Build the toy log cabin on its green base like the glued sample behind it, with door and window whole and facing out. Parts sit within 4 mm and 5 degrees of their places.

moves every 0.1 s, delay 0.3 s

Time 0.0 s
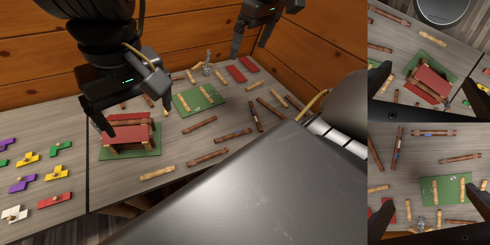C555 R549564360500600500415500447110e599485321 L478564295500600500415500447110e422485266

hold
R500498500 L500498500
R500493500e500493500 L500493500e500493500
R500485499e500485500 L500486499e500485500
R500479499e500479500 L500479499e500480500
R500474499e499477498 L499474499e500477498
R500475500e499477498 L499475500e500477498
R499476500e499478499 L500476500e501477499
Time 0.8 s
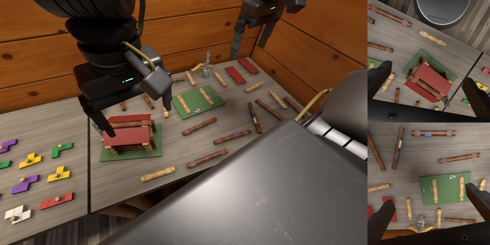C555 R549564359500600500415500447110e598486320 L478563295500600500415500447110e422486266

R499479500e500479500 L500479500e501479500
R500479500e500479500 L500480500e500479500
R500480500e500480501 L500481500e500480501
R500481500e501480501 L500480500e500480501
R500480500e500479501 L500479500e500479501
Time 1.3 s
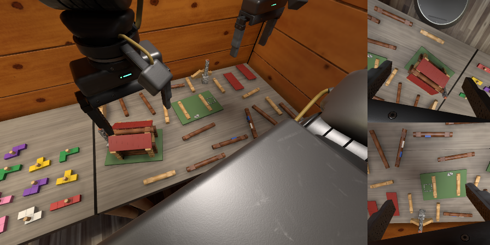C555 R549562360500600500415500447110e598485320 L478562295500600500415500447110e422485265

R500479500e500479500 L500479500e500479500
R500478500e500479500 L500479500e500479500
R500480499e500480501 L500480499e500480501
R500485499e502482503 L500485499e499482503
R500492500e501489503 L500493500e499489503
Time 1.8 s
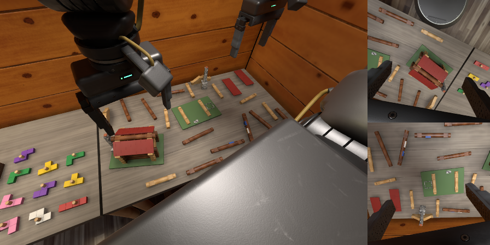C555 R549562360500600500415500447110e598486320 L478562295500600500415500447110e422485265

Le499497501
hold
hold
R499499499 L499498499
hold
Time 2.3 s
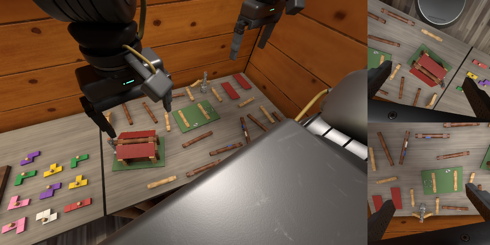C555 R549564360500600500415500447110e599485321 L478564295500600500415500447110e422485266

L496499502500499500500e499497497
L490500506500497500500e497493493
L478500512500493500500e490495491
L465500518500489500500e481500493
L455499520500487500500e477502492
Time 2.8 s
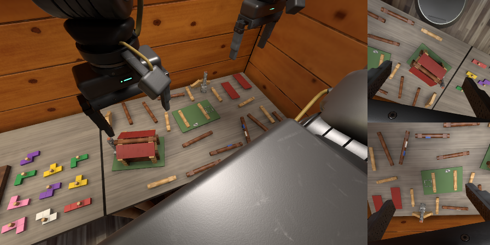C555 R549564360500600500415500447110e598485321 L477564296500600500416500446110e422485266

L449499520500485500500e478497487
L447500518500485500500e478497486
L447499515501485500500
L445500512500485500500
L443500509500485501500e479500485
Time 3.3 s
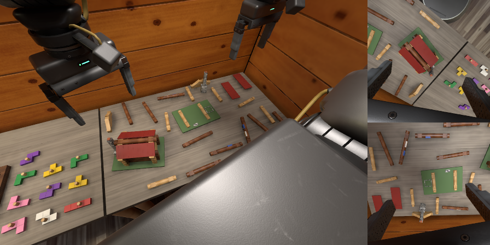C555 R549564360500600500415500447110e599485321 L456564305500600499430500429110e413483261

L442500504500485501500e482497481
L442499498501485501500e478499480
L443499492500485500500e474502479
R500499499 L444499487500485500500
L445500483500485501500
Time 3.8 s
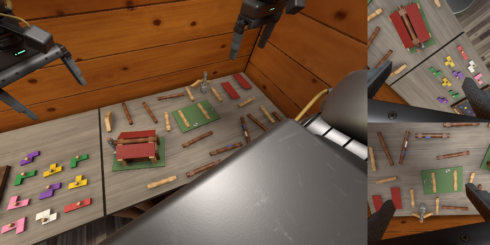C555 R549564360500600500415500447110e599485321 L426564310500600499452500412110e401483253

L446500480500485501500
L448500477500485500500
L450500474500485500500
L455500474500487501500e488497472
L463499477500489501500e494495476
